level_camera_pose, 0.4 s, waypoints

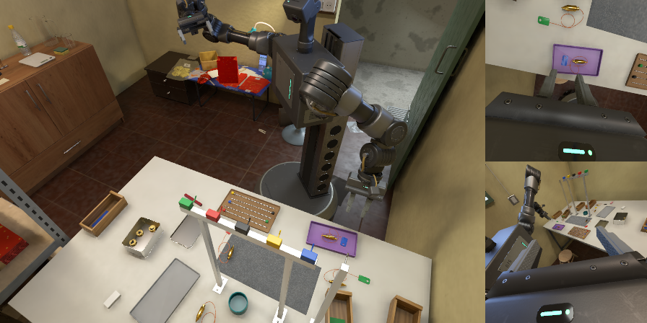R -208 469 1183, 34 23 -91, -94 13 -32, 110. L 333 787 519, -15 95 -29, -89 0 45, 36. Base. Camera 945, -3 72 69, 100 5 0
R448617546534523409406513468110 L583697380485595471411500545036 B500500500

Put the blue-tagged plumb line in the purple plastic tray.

done
